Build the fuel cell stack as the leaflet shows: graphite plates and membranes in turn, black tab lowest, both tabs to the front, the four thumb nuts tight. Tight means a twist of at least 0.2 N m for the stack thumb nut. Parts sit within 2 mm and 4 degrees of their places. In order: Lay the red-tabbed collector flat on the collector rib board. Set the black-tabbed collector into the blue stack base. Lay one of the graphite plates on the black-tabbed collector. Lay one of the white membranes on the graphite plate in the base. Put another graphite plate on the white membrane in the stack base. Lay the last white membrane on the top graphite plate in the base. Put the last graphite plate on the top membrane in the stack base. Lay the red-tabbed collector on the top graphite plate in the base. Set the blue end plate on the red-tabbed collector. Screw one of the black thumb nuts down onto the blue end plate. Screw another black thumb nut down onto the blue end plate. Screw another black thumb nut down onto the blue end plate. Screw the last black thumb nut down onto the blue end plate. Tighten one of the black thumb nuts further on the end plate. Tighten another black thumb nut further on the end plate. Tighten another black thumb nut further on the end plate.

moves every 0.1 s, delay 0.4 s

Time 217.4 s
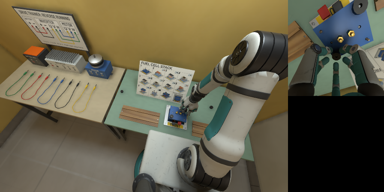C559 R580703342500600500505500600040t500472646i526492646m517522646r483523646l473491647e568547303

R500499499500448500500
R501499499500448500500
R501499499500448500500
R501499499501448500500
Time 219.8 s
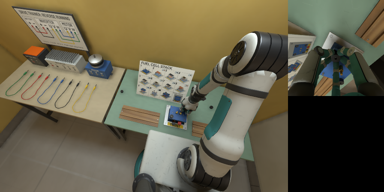C559 R580705342500600500437500422023t500481646i518494645m511515645r489516646l481494646e569548304

R501499499500552500500m485480483l527507481
R502498499500552500500
R502498500500552500500i477509483r514475481
R502499499500552500500r513475481
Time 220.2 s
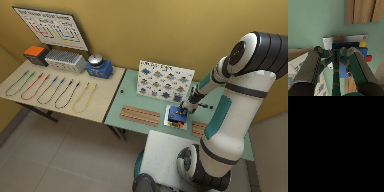C559 R580705342500600500402500480020t500482644i516494644m510514644r490516645l482495645e569548304

R502498499500552500500
R502498499500552500500
R502498499500552500500
R502498499500552500500
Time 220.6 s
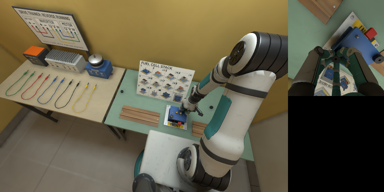C559 R580705342500600500416500554020t500483644i516494644m510514644r491516645l482495645e569548304

R502499499500552500500
R502498499500552500500
R502498498500552500500i477511483m485480484r512474481
R502499498500552500500
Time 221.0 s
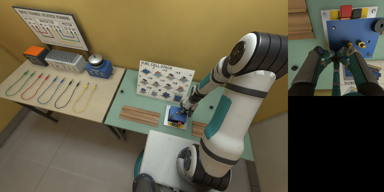C559 R580705342500600500477500597020t500483644i516494644m510514644r491516645l483495645e569548304

R502498498500552500500
R502498498500552500500
R502499498500552500500
R502498498500552500500
